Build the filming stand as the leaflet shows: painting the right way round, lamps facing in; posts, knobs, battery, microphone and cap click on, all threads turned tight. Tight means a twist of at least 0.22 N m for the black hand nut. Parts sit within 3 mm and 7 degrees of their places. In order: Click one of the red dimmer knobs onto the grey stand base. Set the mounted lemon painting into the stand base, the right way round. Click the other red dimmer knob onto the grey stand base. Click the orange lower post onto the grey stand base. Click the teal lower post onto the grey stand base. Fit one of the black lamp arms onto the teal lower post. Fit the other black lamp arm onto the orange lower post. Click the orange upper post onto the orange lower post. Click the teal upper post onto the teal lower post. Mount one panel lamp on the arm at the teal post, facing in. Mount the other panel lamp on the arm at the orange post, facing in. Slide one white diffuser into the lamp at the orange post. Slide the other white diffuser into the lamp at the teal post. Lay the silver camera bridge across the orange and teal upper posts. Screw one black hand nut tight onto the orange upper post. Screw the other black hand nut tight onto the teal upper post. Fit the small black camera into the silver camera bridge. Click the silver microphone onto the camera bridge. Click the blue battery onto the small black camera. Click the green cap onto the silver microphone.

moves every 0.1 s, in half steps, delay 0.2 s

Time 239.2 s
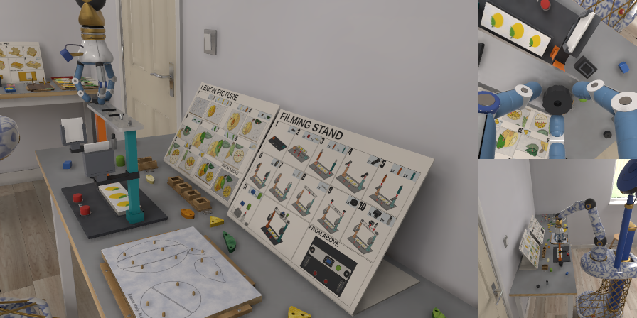C520 R408554515500600500445500584040t500472647i524514647m476514647e338453509

Rt500506500i495497500m505497500
hold
R500498498t500506500i495497500m505497500
Ri494497500m505497500
Rt500506498i493496497m507496497
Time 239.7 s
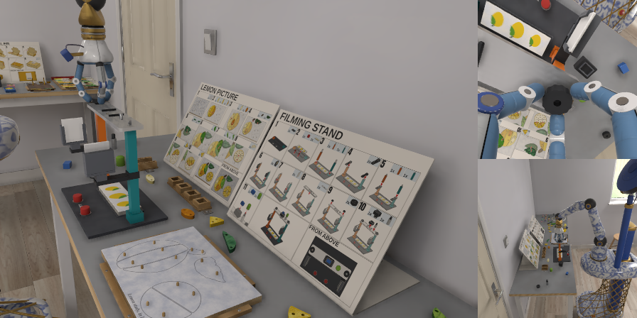C520 R408554515500600500446500584031t500476647i521512647m479512647e337453509

R500500500t500513494i483490491m517490491
Rt500521489i475485483m526485483
Rt500522488i473484482m527485482
hold
Rt500521489
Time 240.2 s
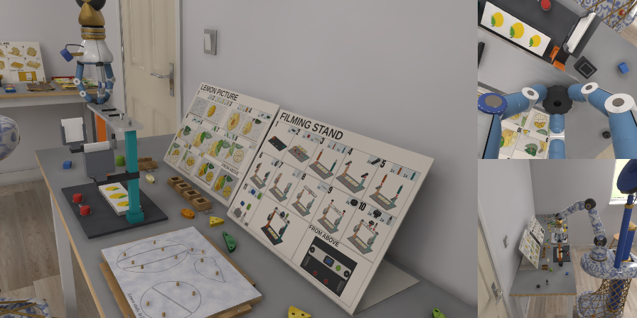C520 R408554515500600500446500584026t500479646i518511647m481511647e338453509

R500498500500528500500
R500500500500572500500
R500500500500600500500
R500500500500610500500e498500516
R500500500500610500500
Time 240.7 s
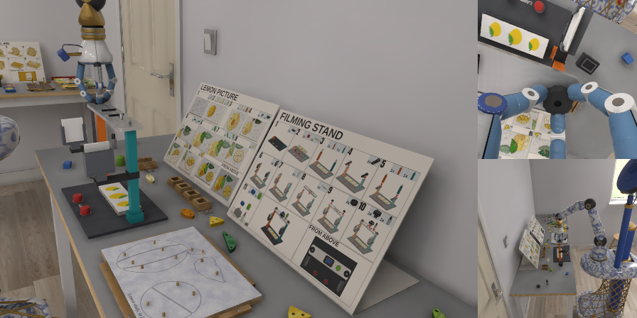C520 R408554515500600500476500597026t500479646i519510647m482511646e337453510

R500500500500610500500
R500500500500612500500
R500500500500610500500i473486483m525483484
R500500500500610500500
